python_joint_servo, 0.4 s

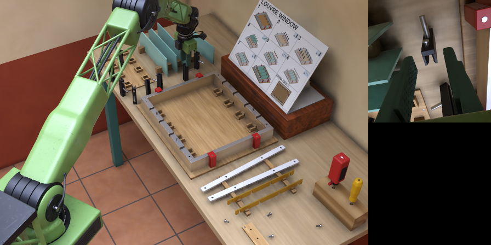R joints -6 64 64 0 52 34, 1087 106 83, 0 0 -100, -47 -88 0, 34. Torso joints 749. Base. Camera -522 -841 1493, 62 37 -69, 51 -86 -1
arm.servo_j([-0.103, 1.124, 1.115, 0.000, 0.900, 0.596])
arm.gripper.move(0.034)
torso.move(0.749)
base.move(0.000, 0.000, 0.000)

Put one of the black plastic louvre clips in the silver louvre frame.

arm.servo_j([-0.103, 1.159, 1.114, 0.000, 0.867, 0.605])
arm.gripper.move(0.000)
